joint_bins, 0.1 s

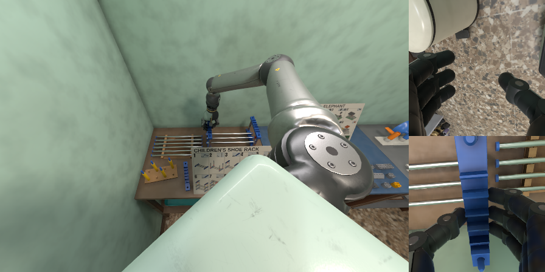R joints 91 57 -124 76 -55 8 61, 543 -479 945, 5 3 -100, 64 77 5, 20, tips 0 -19 144, 23 19 146, 0 19 146, -23 19 146. L joints -7 12 -123 26 -12 -22 -108, -193 316 524, -32 25 -91, 50 -77 -39, 50, tips 0 34 145, 23 -33 147, 0 -33 147, -23 -33 147. Torso joints 895. Base. Head -41 52. Camera 109 -52 1615, 46 -41 -79, -66 -75 0

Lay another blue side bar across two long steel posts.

128 128 128 128 128 128 128 45 128 127 128 128 129 128 128 128 128 128 128 128 128 128 128 128 128 128 128 101 128 128 128 128 128 128 128 128 128 128 128 128 128 128 128 128 128 128
